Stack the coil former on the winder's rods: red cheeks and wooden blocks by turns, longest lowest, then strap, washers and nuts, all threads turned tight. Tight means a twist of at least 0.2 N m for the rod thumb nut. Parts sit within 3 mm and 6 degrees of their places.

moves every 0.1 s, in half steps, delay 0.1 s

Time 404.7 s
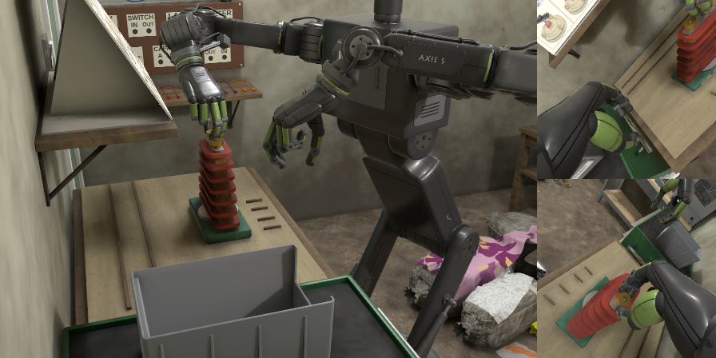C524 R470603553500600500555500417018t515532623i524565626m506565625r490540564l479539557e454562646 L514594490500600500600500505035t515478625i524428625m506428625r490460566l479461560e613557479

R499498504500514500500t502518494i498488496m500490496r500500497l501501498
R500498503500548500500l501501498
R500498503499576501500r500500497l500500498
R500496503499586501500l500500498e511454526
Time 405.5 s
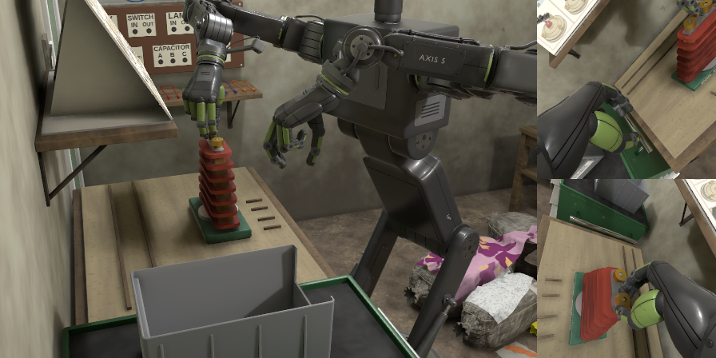C524 R470603553500600501473501404018t516532624i524565625m506564625r490541558l479540553e457552651 L514594490500600500600500505035t515478625i524428625m506428625r490460566l479461560e613557479

R499496501499596501500m499492497r499501499
R499496501499602501500e518454417
R497496500499606501500
R497496500499608501500t500519493r500501499l500501499
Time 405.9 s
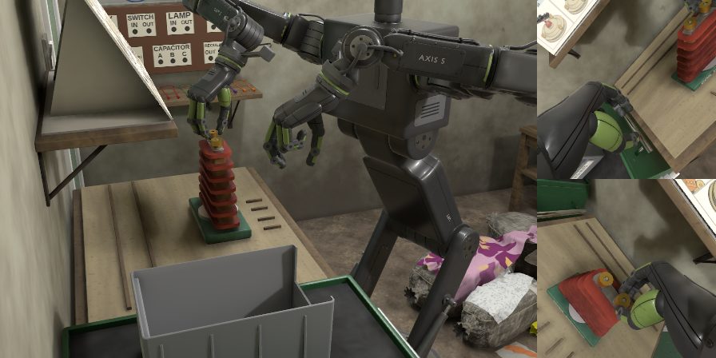C524 R471603553501600500412501453018t516531624i524563625m506563625r490541557l478541551e461540634 L514594490500600500600500505035t515478625i524428625m506428625r490460566l479461560e613557479

R499496501500606503500e533478398
R499496501501606501500e539478403
R499496501500606500500i499491497r500501499e548474411
R499496501500606500500
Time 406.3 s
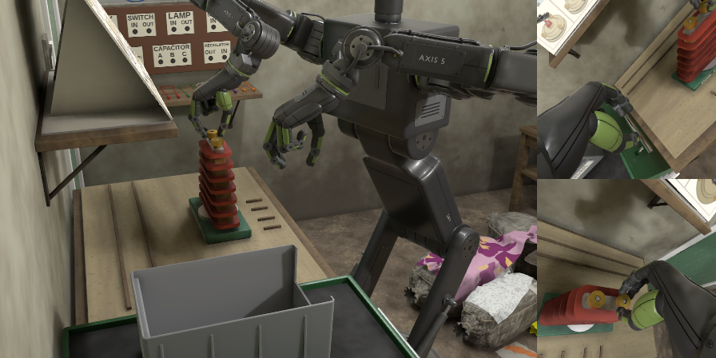C524 R471603552500600500404500529018t512530624i523562625m506563625r490542556l478542551e469535614 L514594490500600500600500505035t515478625i524428625m506428625r490460566l479461560e612557479

R501496501501606501500e543492428
R501496501500606500500t505521493i499492498e548486435
R501496501500606500500e540496447
R501496501500598500500
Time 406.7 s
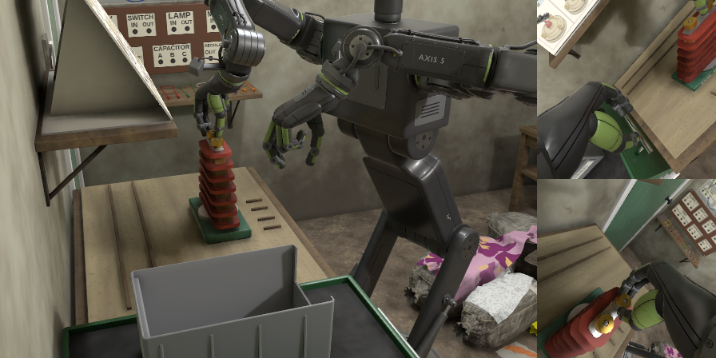C524 R470603552499600500453500588017t512531623i524562625m506564625r490543555l478542550e477534601 L514594490500600500600500505035t515478625i524428625m506428625r490460566l479461560e612557479

R503496500500562500500
R501496501499524499500t506519494i498490497m500490496
hold
hold
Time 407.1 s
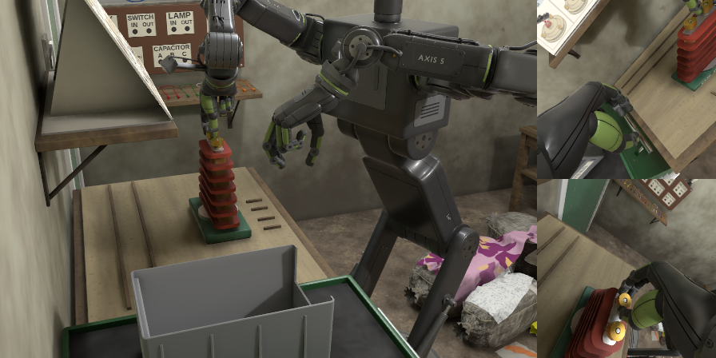C524 R470603552499600501479499598017t513532623i524563626m506565625r490543555l478542550e478536599 L514594490500600500600500505035t515478625i524428625m506428625r490460566l479461560e613557479

Rt504514496i498492498m500492497
R501496501499498499500t501505499i499497499m500498499
R501496501500494497500t499499500i500501500m500501500
R501496501500484497500t499497500i500503500m500503500
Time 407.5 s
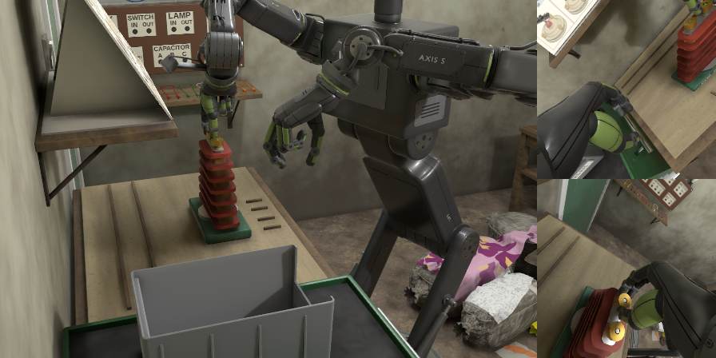C524 R470603552499600501477499597020t513530624i524564626m506566625r490543555l478542550e478536599 L514594490500600500600500505035t515478625i524428625m506428625r490460566l479461560e613557479

R501498501500450497500t500495500i500505500m500505500e503482511
R502500504500416497500t501494500i500506500m500505500r500498504l500498504
R502500507501400499500i500504500m501504500r500499503l500499503
R502500507500398500500t502498501m501500500r500498507l501498506e487474550
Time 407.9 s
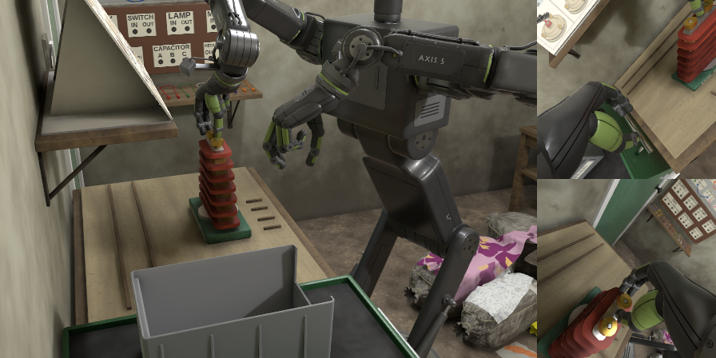C524 R470603552500600501431500572031t513524624i524570626m506571626r490541558l478541553e477531604 L514594490500600500600500505035t515478625i524428625m506428625r490460566l479461560e613557479

R500500506500398500500r500499504l501499503
R500498506501398499500i500499500l500500502
R500498506501398499500r500500502l500500502e467494578
R500498506501398499500r500500502
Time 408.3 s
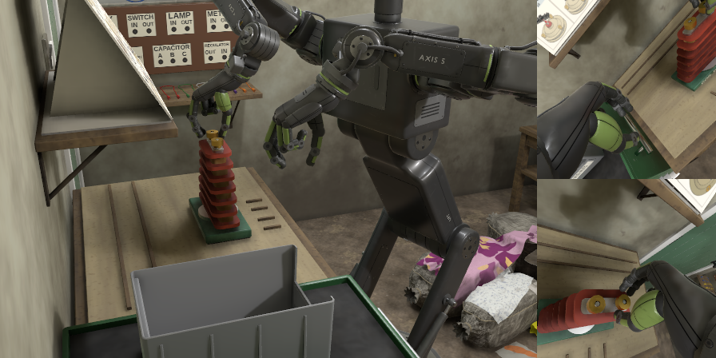C524 R470604553500600500400500504031t515524625i524570626m507570625r490540563l478540556e471528619 L514594490500600500600500505035t515478625i524428625m506428625r490460566l479461560e613557479

R499498504500398500500r500500502
R499500504500398500500r500500502l500500502e464528597
R500500506501398499500r500500502
R500498506501400499500l501500501
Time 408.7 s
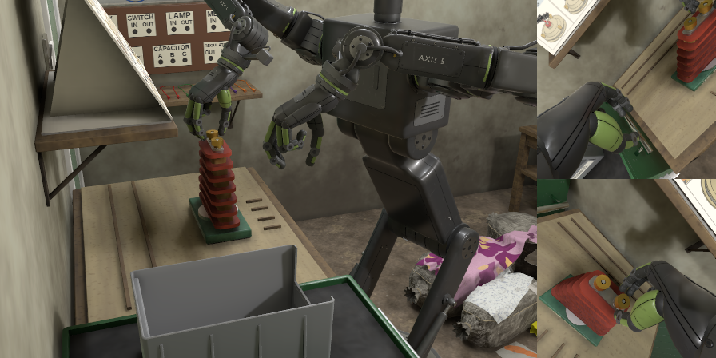C524 R470604553500600501419500441031t515524625i524569626m507570625r490540565l478540559e465531634 L514594490500600500600500505035t515478625i524428625m506428625r490460566l479461560e613557479

R499498504500408497500e480542570
R497498503500416497500
R499498501500420500500
R501500501500422500500e480556519
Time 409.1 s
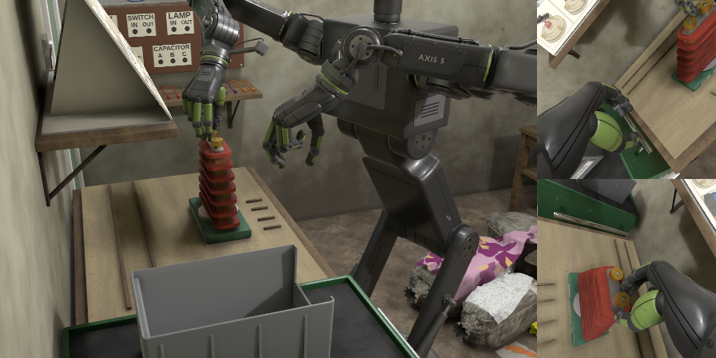C524 R470603553500600501481501402031t515524625i524569626m507570625r490540566l479540559e460542651 L514594490500600500600500505035t515478625i524428625m506428625r490460566l479461560e613557479

R501500501500422500500e473578506
R500498503501418499500e471598487
R499498504501412499500e476596467
R500500503499426499500
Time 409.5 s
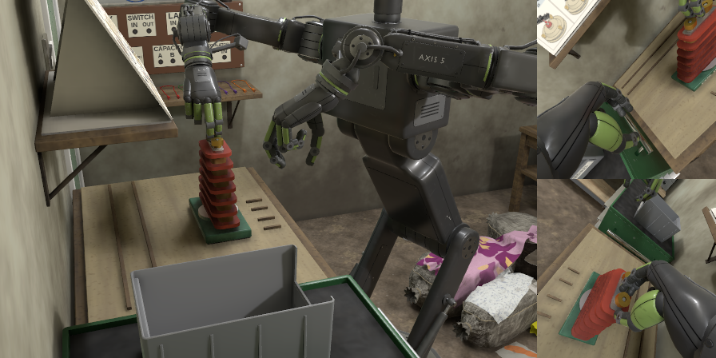C524 R469603553500600501539501408030t515524625i524570626m506569625r490540566l479540559e454560649 L514594490500600500600500505035t515478625i524428625m506428625r490460566l479461560e613557479

R504500501499462499500
hold
R506500503501498501500
Rm500503501
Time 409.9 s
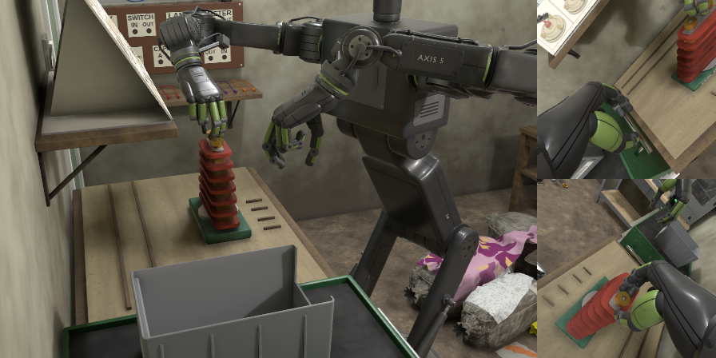C524 R470603553501600500554499416030t515524625i524570626m506568625r490540566l479540559e454563646 L514594490500600500600500505035t515478625i524428625m506428625r490460566l479461560e613557479

hold
Rt500507499i500493499m500496500
hold
Rt500506500i500494500m500495500
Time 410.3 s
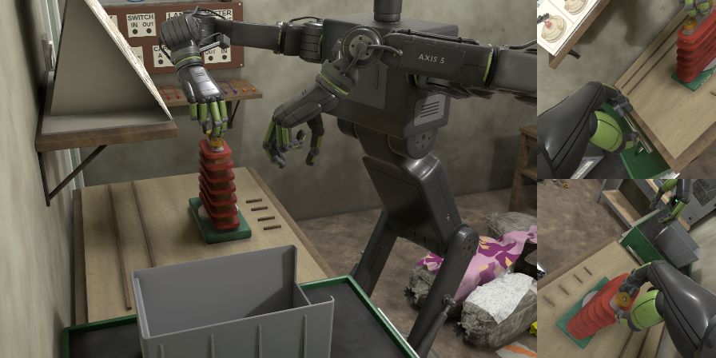C524 R470603553501600500554499416023t515529624i524566626m506567625r490540566l479540559e454563646 L514594490500600500600500505035t515478625i524428625m506428625r490460566l479461560e613557479

Rt501500500i499499500m500500499
Rt501508498i499496499m500497499r500500499l500500499
Rt502516494i498492497m500494497r500500497l500500497
Rt502520493i498489496m500491497
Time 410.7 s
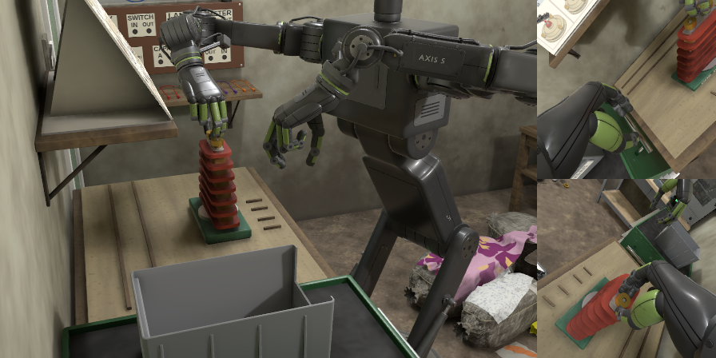C524 R470603553501600500554499416020t515530624i524565626m506566625r490540565l479540559e454563646 L514594490500600500600500505035t515478625i524428625m506428625r490460566l479461560e613557479

Rr500500497
R502500504501520501500i498488496m500491497r500500497l501501498
R502500504500554503500l501501498e506474527
R502500504500578503500r500500497l500501498
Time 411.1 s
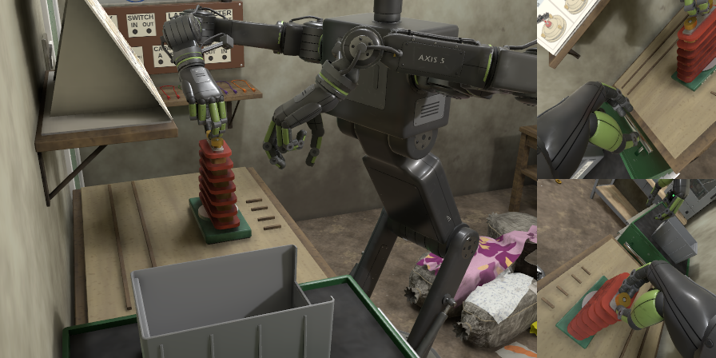C524 R470603553500600500538500408018t515532623i524565625m507565624r490540561l479540555e454561649 L514594490500600500600500505035t515478625i524428625m506428625r490460566l479461560e613557479

R502498504500586500500i499489497m499491497r500500497l500500498e511454521
R500498503500586500500
R500498503499584501500t503518494r500501497l500501498e511454488
R500498503499586501500
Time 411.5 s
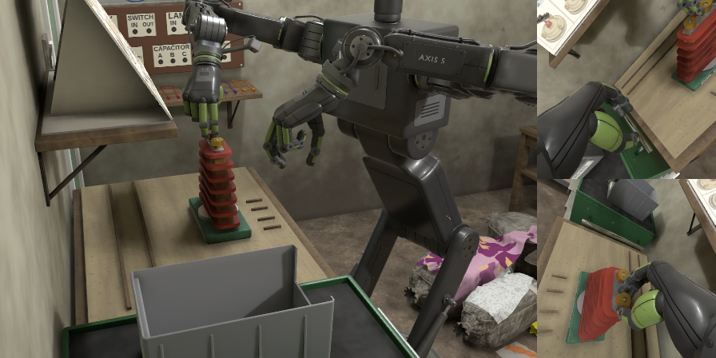C524 R471603553500600500477500403017t514532623i525564625m506564625r490540558l479541553e457551651 L514594490500600500600500505035t515478625i524428625m506428625r490460566l479461560e613557479

R500498503499590501500e512454451
R501498501499596501500
R500498500499604501500r499501499l500500499
R500498500499606499500e525464398
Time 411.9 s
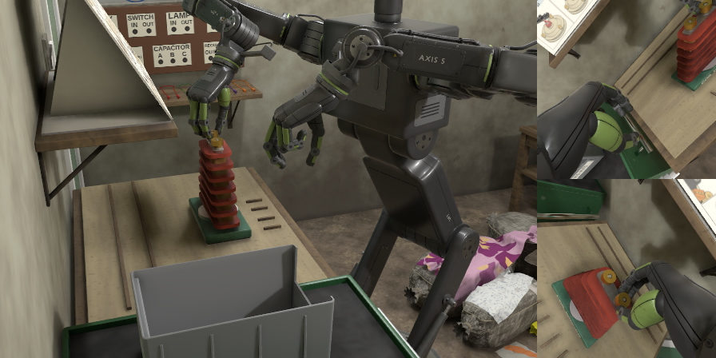C524 R471603553500600500419500441017t514531624i525564625m506564624r490541557l478542552e459543637 L514594490500600500600500505035t515478625i524428625m506428625r490460566l479461560e613557479

R500498500500606500500
R499498501499606501500
R499498501499604501500e539480409 L500498503
R499498501500604500500e558458415
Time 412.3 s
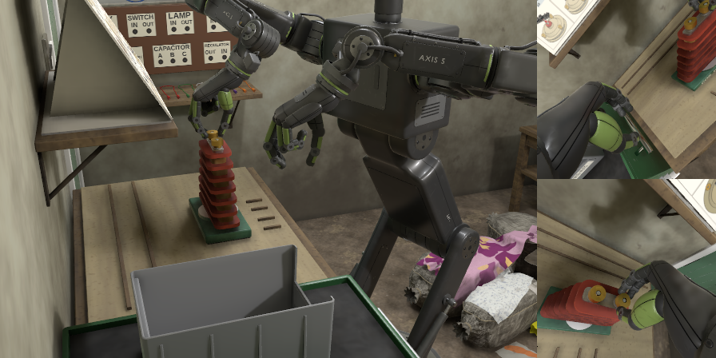C524 R471604553500600500401500514017t513531624i525563625m506563624r490542556l478542551e466538617 L514594490500600500600500505035t515478625i524428625m506428625r490460566l479461560e613557479

R500496500500606500500t505520493i498491497m500493497r500501500e557468422
R500496500500608500500e539496433
R500498500499606499500e534504442
R500498500497604500500e527508452
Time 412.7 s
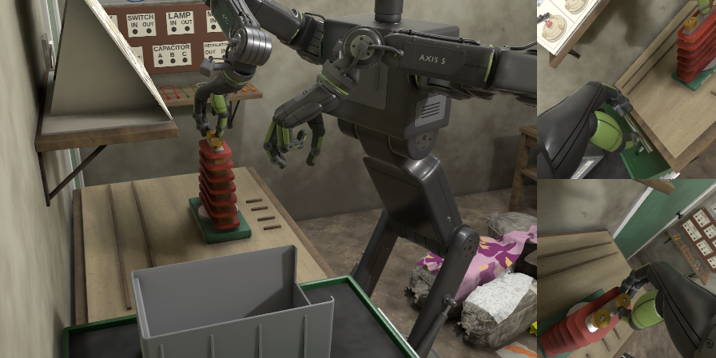C524 R471604552499600501432499573017t513531623i525563625m506564625r490543556l478542551e474534606 L514594490500600500600500505035t515478625i524428625m506428625r490460566l479461560e612557479

R501496501497592500500e526504462
R501498501499554499500
R501496501499518499500
hold
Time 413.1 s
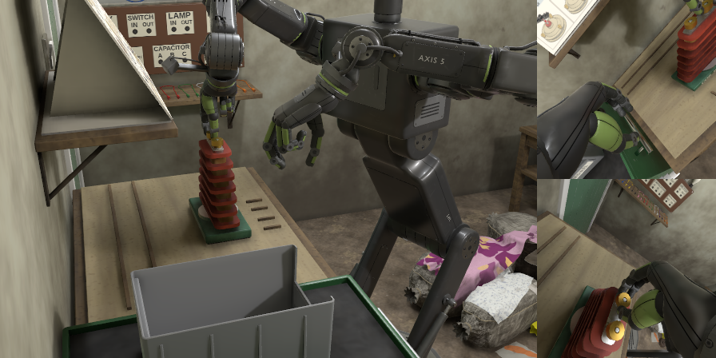C524 R471604552499600501478499598017t513532623i525564625m506565625r490543556l478542551e479534598 L514594490500600500600500505035t515478625i524428625m506428625r490460566l479461560e613557479

Rt506518494m500491497
Rt504512497i498493498m500494498
Rt501503500i500498500m500499500
R500498503499498499500t499498500i500501500m500502500
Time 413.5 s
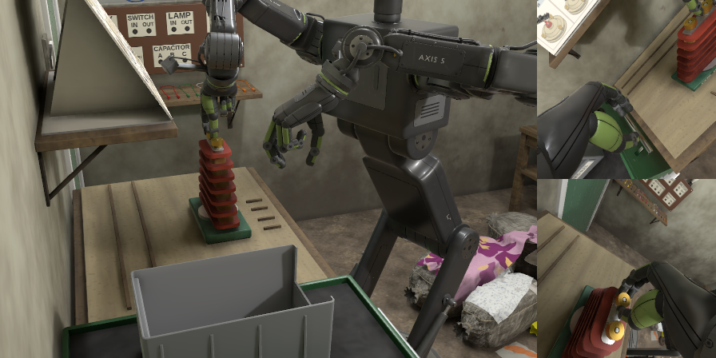C524 R471604552500600501478499598018t514532624i524565625m506565625r490543556l478542551e479534598 L514594490500600500600500505035t515478625i524428625m506428625r490460566l479461560e613557479

R500498503499494499500t499497500i500503500m500504500
R500498503500478500500t500496499i500504499m500504499
R502500504500442500500e505480512
R500500506500412500500i500502500m500501500
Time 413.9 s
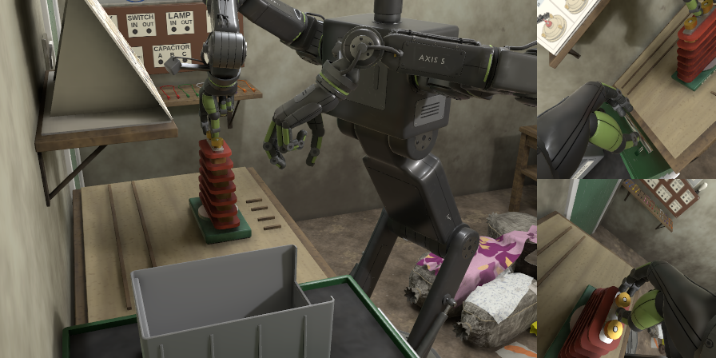C524 R471604552500600500458500591026t514527623i525569625m506569624r490543556l478542551e479532600 L514594490500600500600500505035t515478625i524428625m506428625r490460566l479461560e613557479

R502498507500400500500t500498501r500500503l501498502
R502498507501396499500t501498501i499500501r500499504l501497503
R499500507501396499500t501498501i499500500l500498505e479480559
R497500506500398500500r500498505l500499504
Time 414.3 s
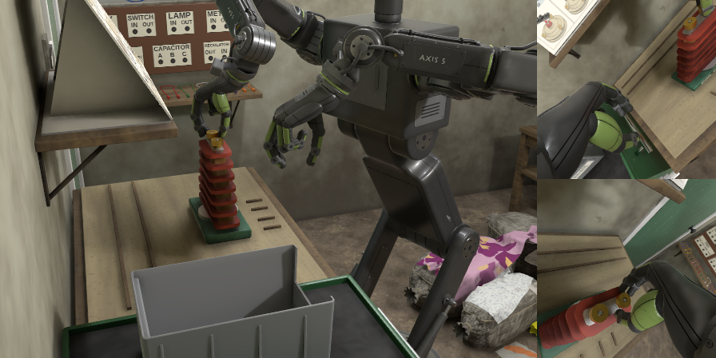C524 R471604553500600500411500545029t514525624i524570626m506570625r490542559l479539553e477528608 L514594490500600500600500505035t515478625i524428625m506428625r490460566l479461560e613557479

R499498504500398500500r500499505
R500498506501398499500t501499500r500499505l501500502e463508588
R500498506501396499500r500500502l501500502
R500498506500396500500r500500502e463530598
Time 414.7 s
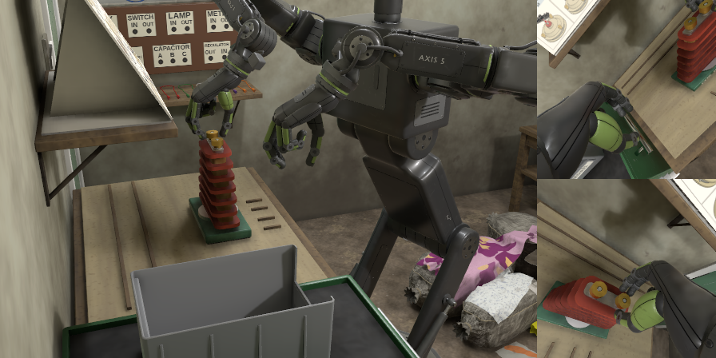C524 R471604553500600501408500461030t515524624i524569625m506570625r490540565l479539558e468528630 L514594490500600500600500505035t515478625i524428625m506428625r490460566l479461560e613557479

R499500504500396500500l500500502
R499500504501400499500e472544582
R497500503501410499500
R497498503499420499500
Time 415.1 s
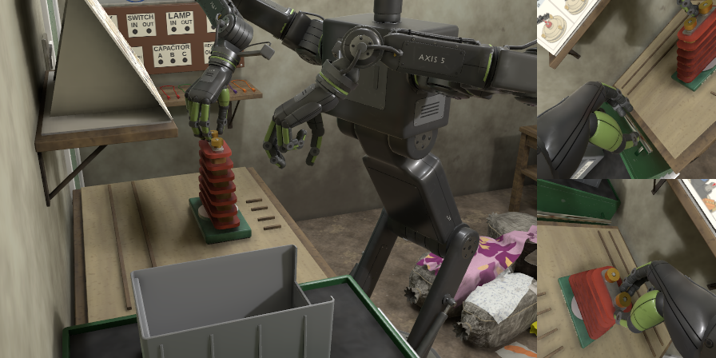C524 R471604553499600501458501409031t515524624i524569625m506570625r490540566l478539559e462537647 L514594490500600500600500505035t515478625i524428625m506428625r490460566l479461560e613557479

R499498501500424497500
R500498503501426499500e475566515
R501498501500424500500e470588503
R500500503500418500500e471600485
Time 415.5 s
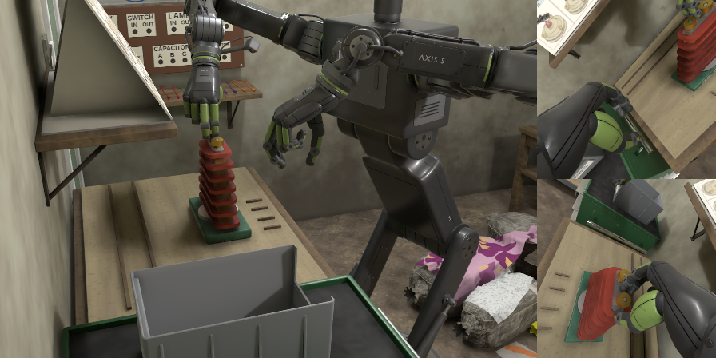C524 R470604553500600501505501400031t515524624i524570625m506570625r490540566l478539560e459545651 L514594490500600500600500505035t515478625i524428625m506428625r490460566l479461560e613557479

R500500503500410500500e478584464
R503500503499426499500
R506502503501460499500m501503501
R509502502
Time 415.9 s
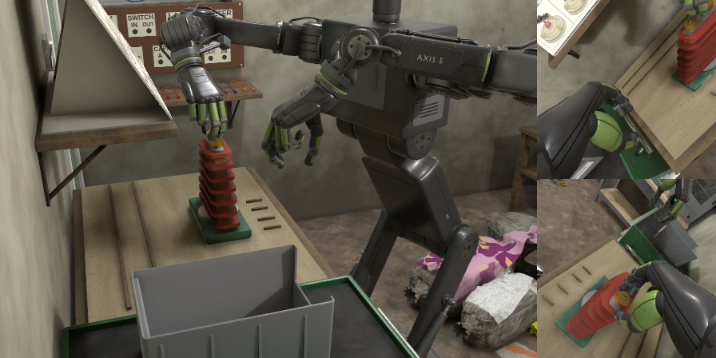C524 R469603553501600499557499418029t515524624i524570625m506567624r490540566l478539560e454562646 L513594490500600500600500505035t515478625i524428625m506428625r490460566l479461560e613557479

R509502502501498501500m501505502
hold
Rm501506502
Rt500504500i500496500m500502500
